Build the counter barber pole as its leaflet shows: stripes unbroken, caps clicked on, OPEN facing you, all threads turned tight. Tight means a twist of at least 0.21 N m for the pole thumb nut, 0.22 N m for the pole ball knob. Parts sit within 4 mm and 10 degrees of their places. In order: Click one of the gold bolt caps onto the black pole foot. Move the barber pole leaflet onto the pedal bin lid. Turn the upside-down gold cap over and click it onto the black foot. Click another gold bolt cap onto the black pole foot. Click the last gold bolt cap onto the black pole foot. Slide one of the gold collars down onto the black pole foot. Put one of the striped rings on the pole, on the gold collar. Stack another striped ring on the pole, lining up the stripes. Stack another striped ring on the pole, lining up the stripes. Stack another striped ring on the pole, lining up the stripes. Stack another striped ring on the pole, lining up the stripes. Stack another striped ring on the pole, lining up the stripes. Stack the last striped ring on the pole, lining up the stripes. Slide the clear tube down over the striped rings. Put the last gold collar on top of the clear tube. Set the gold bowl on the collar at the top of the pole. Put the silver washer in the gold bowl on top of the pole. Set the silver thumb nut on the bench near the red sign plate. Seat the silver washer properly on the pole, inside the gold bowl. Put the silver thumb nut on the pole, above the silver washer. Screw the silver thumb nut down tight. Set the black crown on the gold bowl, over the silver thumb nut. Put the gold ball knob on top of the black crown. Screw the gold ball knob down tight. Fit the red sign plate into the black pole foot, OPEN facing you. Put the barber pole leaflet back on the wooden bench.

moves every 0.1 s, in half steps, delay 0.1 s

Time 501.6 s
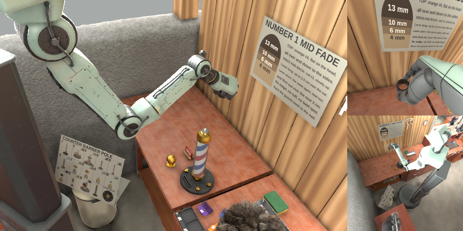C540 R563680496506588547599499489022t521526649i520581650m509554576r487552568e462669425

R450468391
R450468391499498501500
R449474389
R449482389499498501500
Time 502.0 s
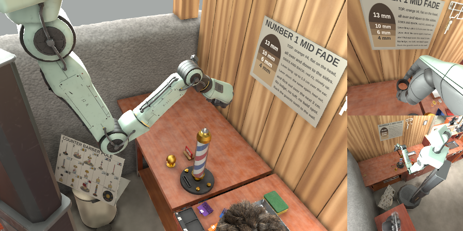C540 R552673472506588547599499490022t521526649i520581650m509554576r487552567e452674414

R453496394
R461516411
R476540445
R491550476
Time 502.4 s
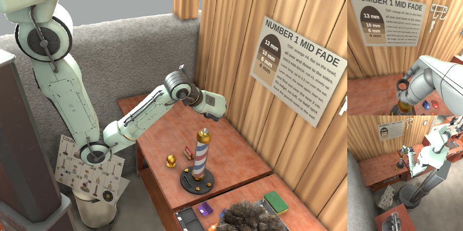C540 R543674451505588547600499491022t521526649i520581650m509554576r487552567e440676407

R499542493
R500528500499500501500
Rt499505499i500495499
Rt499503499i500497499m500499502r500499502
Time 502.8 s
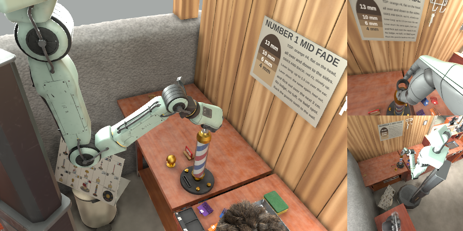C540 R542682450504588546600500491022t521526649i520581650m509554576r487552567e436676407

Rm500499503r500498503
Rm500499504r500498504
R500500500i500496500
hold
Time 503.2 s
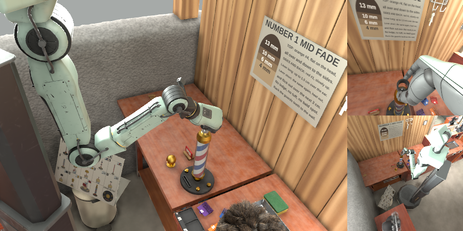C540 R542682449504589546600500491022t520526649i520582650m509553580r487550571e436676407

R500508500
R500520500m500500502r500500501
R500526500
R500524500501500499500
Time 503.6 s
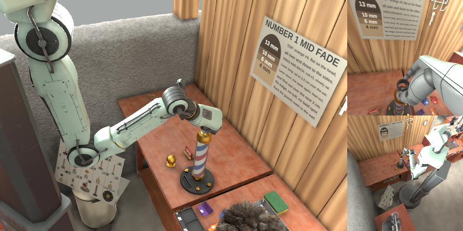C540 R542684449504589546600500491022t520526648i520582650m509552581r487550572e435677406

R500522500
R501520499
R500518497
R499516499
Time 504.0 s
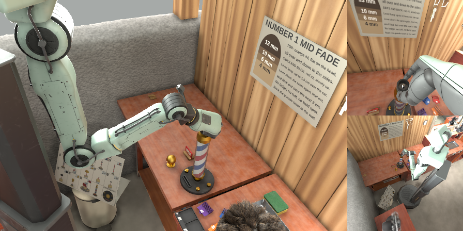C540 R542689449505588547600500491022t520526648i520582650m509552582r487550573e432677406

R500510500
R500504500
hold
hold
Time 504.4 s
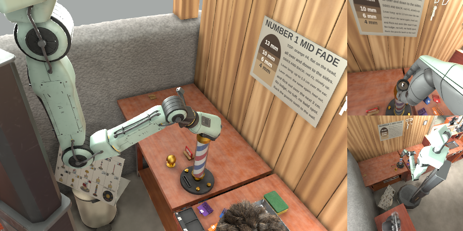C540 R542691449505588547600499491022t520526648i520582650m509552582r487550573e431677406

hold
Rt500502500i500499500
Rt500499500i500501500
hold
Rt500499500i500501500
Rt500499500i500501500
Rt500497500i499502500
Rt500494500i499507500m500500501r500500501
Ri500508500m500500503r500499504
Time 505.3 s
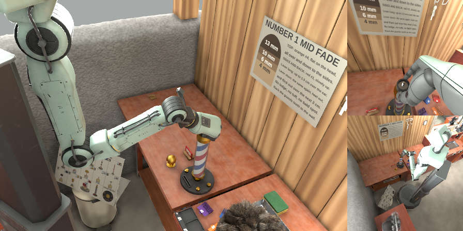C540 R542691449505588547600499491026t520523649i520584650m509553582r487550573e431677406

Rr500499505
Rt499500500m499500505r500499505
Rm499500504
Rt500502500r500500502
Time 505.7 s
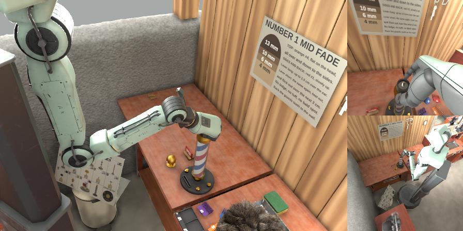C540 R542691449505588547600499491034t520519649i520592650m508552586r487548578e431677406

R500494508t500501500m500500502
R501488518m500500501
R505478531
R504470543
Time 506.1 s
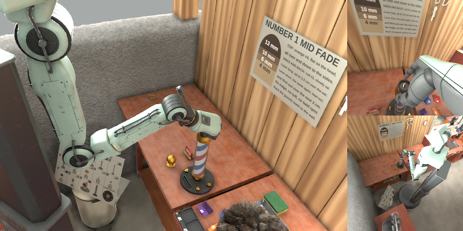C540 R542690451505588547600499491033t519520649i520592650m508552589r487548580e432677406

R504468545
R504470543
R502476534
R501484521
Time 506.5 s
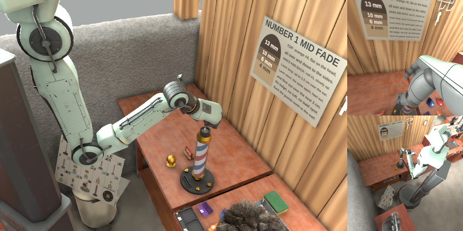C540 R543683461505588547600499491033t519520649i520592650m508552589r487548580e439676409

R501492510
hold
hold
R500500500
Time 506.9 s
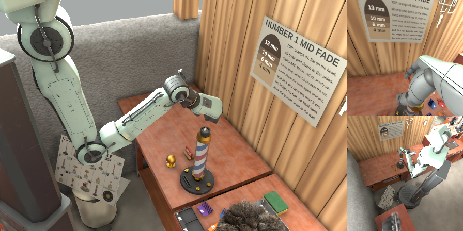C540 R543681463505588547600499491033t519520649i520592650m508552589r487548580e440676409

Rt500498501i500503501m500500503
Rt500489502i501511501m499501518
Rt500478501i505523501m498521545
Rt501476499i509525498m498560553
Rt500479497i506517498m500564538
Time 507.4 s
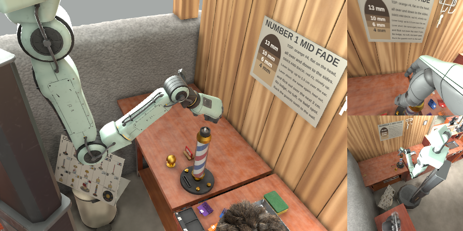C540 R543681463505588547600499491065t519503650i523612652m506563626r487548580e440676409

Ri506510497m502548512
Ri503505499m503522501
hold
hold
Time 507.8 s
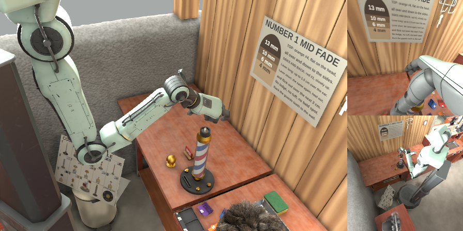C540 R543681463505588547600499491115t519487648i530626649m508624650r487548580e440676409

R494504508497494500500t500507501i500494501m500497499
R488508519494486500500t500510501i500490501m500493499
R482516530492478500500t500512501i500489501m500490500
R475526537486472500500t500511500i500490500m500490500
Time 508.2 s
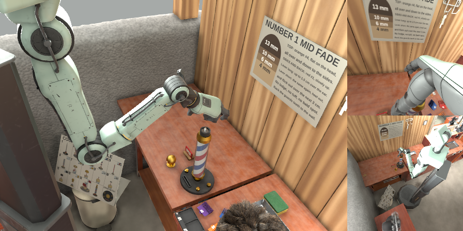C540 R542682465503589545600499496107t520494649i530619650m508622650r487548580e441676410

R463542543482464498500t500511500i500490500m500490500
R455560542479458495500t500510500i500490500m500490500
R448578529476458492500t500506500i500490500m500489500
R443592515476460489500t500504500i500497500m500489500
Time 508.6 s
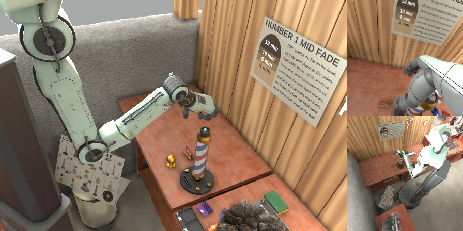C540 R534692474494595532597498523080t520508649i530606650m508609650r487548580e439676410

R440604504478460488500t500503500i500497500m500495500
R441612498481460488500t500503500i500497500m500496500
R444616492485460487500t500499500i500501500m500499500
R445614488489460488500t500503500i500499500m500497500r500500499
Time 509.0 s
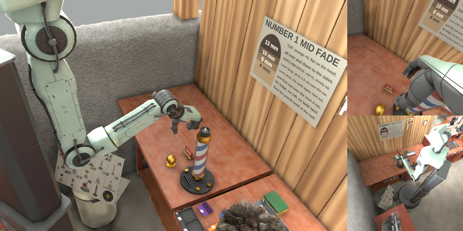C540 R520718475496599511583497556067t520513649i530599650m508599650r487548580e426677403

R450604487490462490500t500501500m500499500r500500501
R457594486495466491500i500500499r500500501
R472582491497478494500t500505500i500498500m500498500r500500498
R486570494499490496500t499500500i501500500m500501500r500500499
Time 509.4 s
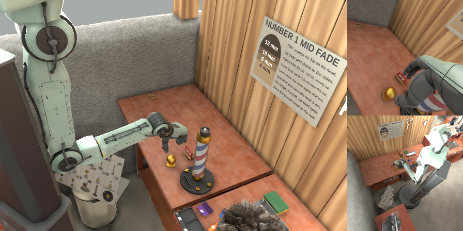C540 R510740471502600504565496576065t520514649i530599650m508597650r487548580e419676399

R494550497t499500500i500499500m500501500
R497532500500498500500t500499500i500499500r500500501
R500514500
R500504500
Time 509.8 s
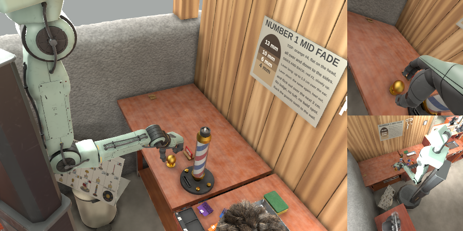C540 R509750471503600503562496578064t519515649i531598650m508598650r487548579e420676400

hold
hold
R507506507
R514516515
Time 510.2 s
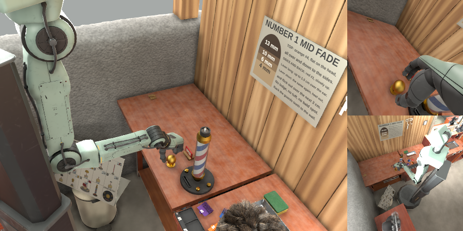C540 R509750471503600503562496578063t519515649i530597650m508598650r487548579e420676400

R512526510
R507534504503500500500
R501536501
R500538500
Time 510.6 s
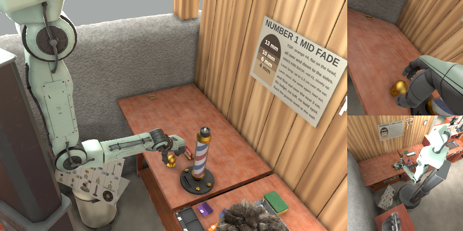C540 R511758473502600504562495578063t519515649i530597650m508598650r487548579e424677402

R500536500
R500534500
R500526500
R500518500
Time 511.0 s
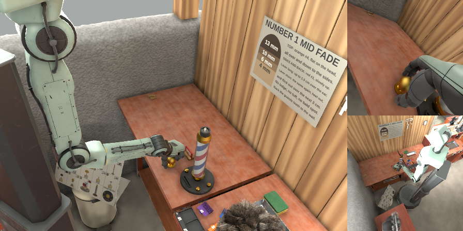C540 R511765473503600505562495578063t519515649i530597650m508598650r487548579e426677403

hold
R497502500
Rt500502500i500498500m500498500
R500500500t500505500i500495500m500495500
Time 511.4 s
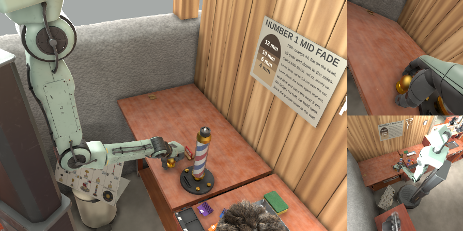C540 R511766473503600505562495578063t519515649i530597650m508597650r487548579e427677404

hold
Rt500504500i500495500m500495500
Rt500504500i500495500m500495500
Rt500504500i500495500m500495500
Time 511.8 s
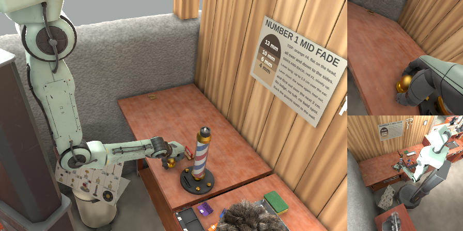C540 R511766473503600505562495578050t520521649i530590650m508590650r487548579e427677404

Rt500504500i500495500m500495500
Rt500504500i500495500m500495500
Rt500505500i500494500m500495500
Rt500505500i500494500m500495500
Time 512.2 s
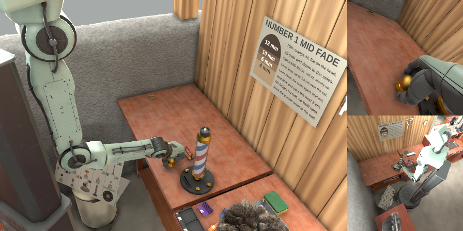C540 R511766473503600505562495578039t520526649i530584650m508584650r487548579e427677404

Rt500505500i500494500m500495500
Rt500505500i500494500m500495500
Rt500505500i500494500m500495500
Rt500505500i500494500m500495500
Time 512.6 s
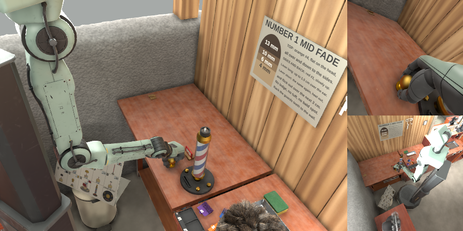C540 R511766473503600505562495578026t520532649i530576650m508578650r487548579e427677404

Rt500506500i500494500m500495500
Rt500500499i500499499m500495500
Rm500498500
Rt500507498i499495499m500499499
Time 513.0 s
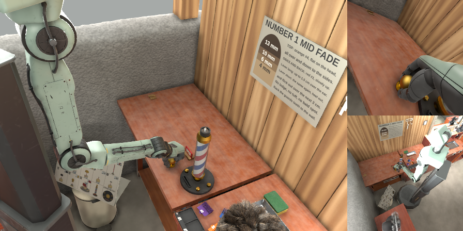C540 R511766474503600505562495578023t520532649i531574650m508573650r487548579e427677404

Rt501512498i499494499m500498499r500500497
Rr500500496
Rt501509499m500497499
Rr500500497
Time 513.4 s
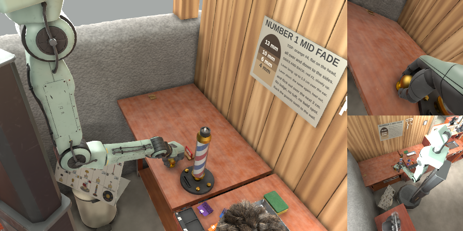C540 R511766473503600505562495578020t519534649i531573650m508574650r487548576e427677404

Rt501509498r500500497
R500494500
R500486500i499494498r500501497
R500478500t501509498r500501497
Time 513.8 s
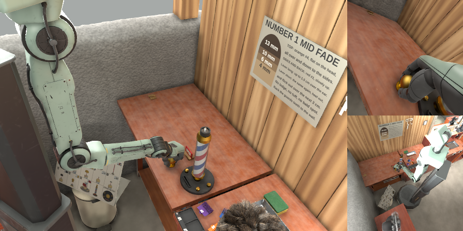C540 R511765473503600505562495578020t520534649i531574650m508573650r487549573e426677404

R500474500t501510498m499496498r500501497
R500474500r500501497
R501476501t501511498i499493499
R500486500m500496498r500501498
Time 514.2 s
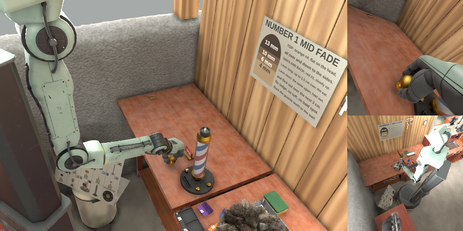C540 R511759473503600505562495578020t519534649i531573650m508573649r487550569e424677402

R500496500r500502499
Ri499492498
hold
R500496500
R504484499
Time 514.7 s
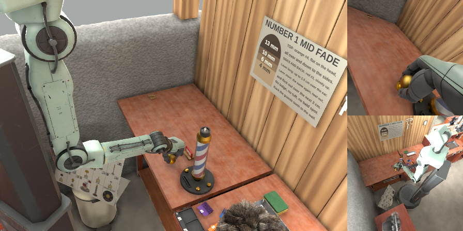C540 R511759473503600505562495578020t519534649i531573651m508573649r487552567e424677402

R506468497
R509446495
R513426493
R517404492
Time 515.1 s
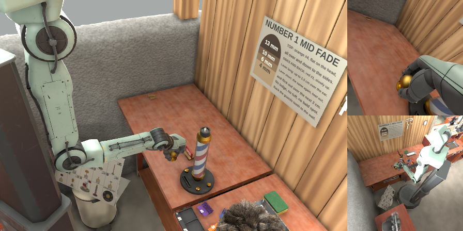C540 R513749473503600505562494578020t519534649i531573651m508573649r487552568e423676401

R522388491499502501500
R526378490
R527374488
R527374485
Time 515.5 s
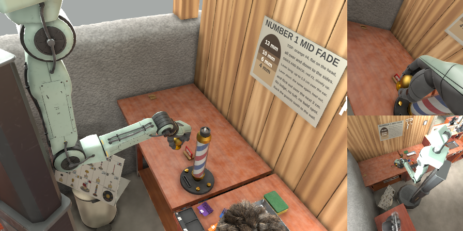C540 R517724470503600505563495578020t519534649i531573651m508573649r487552568e425677403

R529374484
R532374481
R535376476
R542382466497498500500
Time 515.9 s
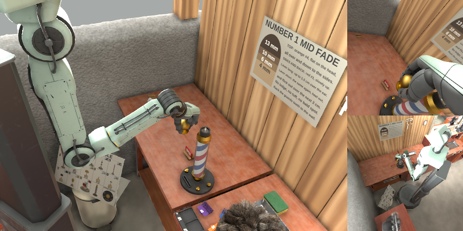C540 R524697466503600505563494578020t519534649i531573651m508573649r487552568e436676408

R550390456497496500500t503512498
R558408448499494501500
R563434444499494501500
R554482455499494501500
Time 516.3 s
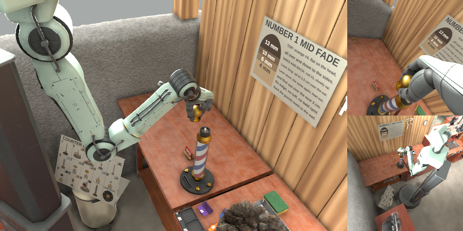C540 R535675456504600504560495580020t520534649i531573651m508573649r487552568e456673411

R536524472499494501500
R516536488
R503528497
R499516499
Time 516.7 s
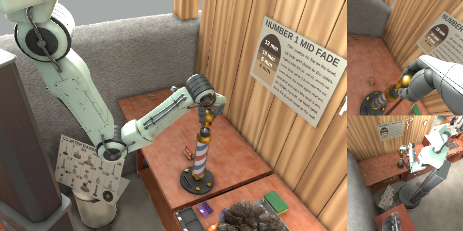C540 R542679451502600504558496582020t520534649i531573651m508573649r487552568e457673410

hold
hold
hold
R501506501
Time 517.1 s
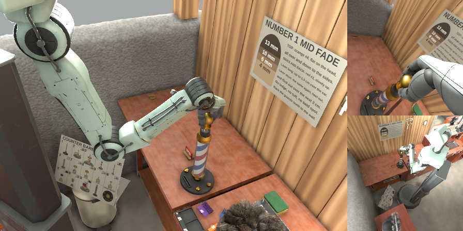C540 R541681451503600503558496582020t520534649i531573651m508573649r487552568e456673410

R501514501
R501516499501498499500
R501512499
hold
